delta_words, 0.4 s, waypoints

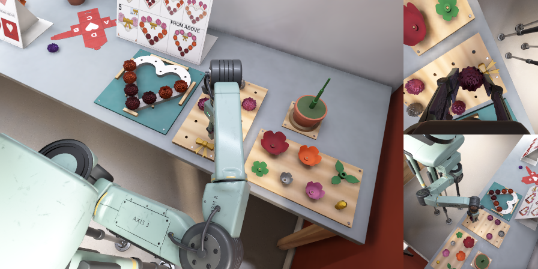R 47 669 389, 0 100 0, -84 0 -54, 49. Base. Camera 1590, -1 87 49, 100 1 0

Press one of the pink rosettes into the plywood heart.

R left 59 up 1 away 140 tipaway 0 close 6 B500500500
